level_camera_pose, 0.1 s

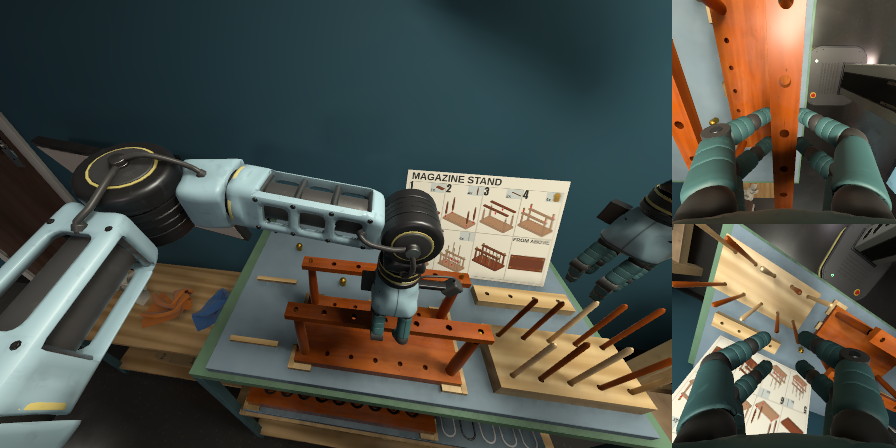R 416 331 242, -1 100 0, -93 0 -38, 27, tips 19 -21 131, 19 22 131, -19 21 131, -19 -21 131. L 86 413 217, 0 100 0, -13 0 -99, 21, tips 19 19 129, 19 -18 130, -19 -18 130, -19 19 130. Base. Head 7 41. Camera 1417, 0 66 75, 100 0 0
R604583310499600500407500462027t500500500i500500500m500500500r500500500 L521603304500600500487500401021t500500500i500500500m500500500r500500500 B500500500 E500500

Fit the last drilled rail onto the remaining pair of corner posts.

R604583310500600500407500462027t500499500 L522605304500600500487500401006t500476489i500537477m500537477r500465480
